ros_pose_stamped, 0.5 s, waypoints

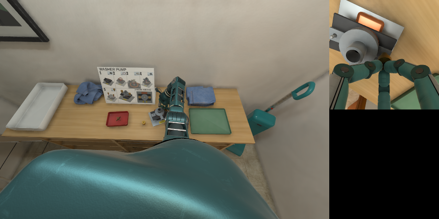R 515 208 122, 0 -1 -100, 62 -78 0, 4, tips 0 -12 151, 8 5 150, -8 5 150. Base. Camera 92 28 885, 46 21 -87, 41 -91 0
pose: {position: {x: 0.5148, y: 0.2079, z: 0.1224}, orientation: {x: 0.944, y: 0.329, z: 0.000, w: 0.003}}
gripper: {position: 0.0040}
thumb: {thumb_x: 0.0000, thumb_y: -0.0122, thumb_z: 0.1509}
index: {index_x: 0.0078, index_y: 0.0045, index_z: 0.1504}
middle: {middle_x: -0.0084, middle_y: 0.0048, middle_z: 0.1502}
base: {forward: 0.0000, left: 0.0000, turn_left: 0.000}

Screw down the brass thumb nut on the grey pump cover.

pose: {position: {x: 0.5150, y: 0.2075, z: 0.1105}, orientation: {x: 1.000, y: -0.012, z: 0.000, w: 0.004}}
gripper: {position: 0.0000}
thumb: {thumb_x: 0.0000, thumb_y: -0.0095, thumb_z: 0.1501}
index: {index_x: 0.0055, index_y: 0.0032, index_z: 0.1489}
middle: {middle_x: -0.0058, middle_y: 0.0032, middle_z: 0.1488}
